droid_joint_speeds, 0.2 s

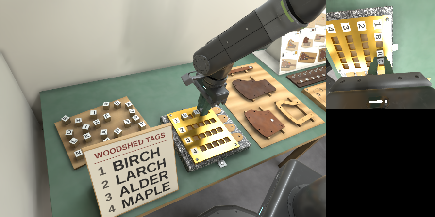R joints 4 40 105 0 35 -68, 458 -92 56, 0 0 -100, 90 -43 0, 17. Torso joints 481. Base. Camera 300 381 554, 37 -57 -74, -76 -64 10

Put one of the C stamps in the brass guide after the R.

[0.00, 0.03, 0.00, 0.00, -0.03, 0.00, 1.00, 0.000, 0.000, 0.000, 0.00]
